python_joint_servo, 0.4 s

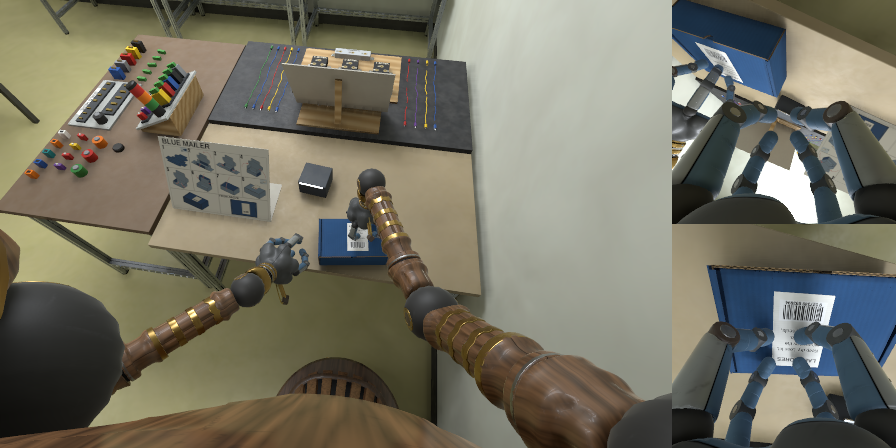R joints -23 25 1 59 0 -83 -35, 667 2 101, 1 0 -100, 54 84 1, 44, tips 0 -31 179, 31 0 179, 0 32 180, -32 1 180. L joints -69 -43 30 113 -18 -35 37, 517 217 182, 75 -17 -64, -55 39 -74, 32, tips 0 26 179, 26 0 179, 0 -26 179, -26 0 179. Torso joints 663. Base. Camera 102 14 1111, 49 8 -87, 16 -99 0
right.servo_j([-0.402, 0.428, 0.018, 1.034, -0.007, -1.453, -0.614])
right.gripper.move(0.044)
right.move_thumb(0.000, -0.031, 0.179)
right.move_index(0.031, 0.000, 0.179)
right.move_middle(0.000, 0.032, 0.180)
right.move_ring(-0.032, 0.001, 0.180)
left.servo_j([-1.198, -0.745, 0.515, 1.976, -0.322, -0.615, 0.649])
left.gripper.move(0.032)
left.move_thumb(0.000, 0.026, 0.179)
left.move_index(0.026, 0.000, 0.179)
left.move_middle(0.000, -0.026, 0.179)
left.move_ring(-0.026, 0.000, 0.179)
torso.move(0.663)
base.move(0.000, 0.000, 0.000)

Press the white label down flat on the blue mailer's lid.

right.servo_j([-0.355, 0.310, 0.027, 1.363, -0.002, -1.594, -0.671])
right.move_thumb(0.000, -0.032, 0.179)
right.move_index(0.032, 0.000, 0.179)
right.move_middle(0.000, 0.032, 0.179)
right.move_ring(-0.032, 0.001, 0.179)
left.servo_j([-1.197, -0.745, 0.514, 1.977, -0.324, -0.616, 0.650])
